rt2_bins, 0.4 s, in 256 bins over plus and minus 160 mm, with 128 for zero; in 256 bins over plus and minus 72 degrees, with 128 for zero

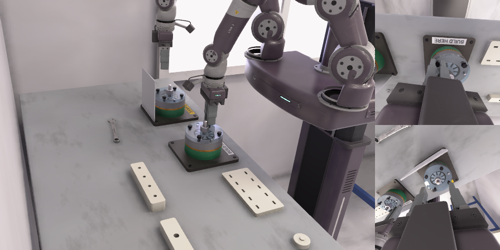R 348 -379 1053, 0 0 -100, -33 -94 0, 56. L 294 -105 950, 0 -1 -100, 14 99 -1, 12. Base. Camera 844 872 1527, -38 -79 -47, -91 41 6

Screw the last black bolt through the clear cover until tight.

0 128 128 128 128 128 128 103 128 128 129 128 128 84 196 128 128 128
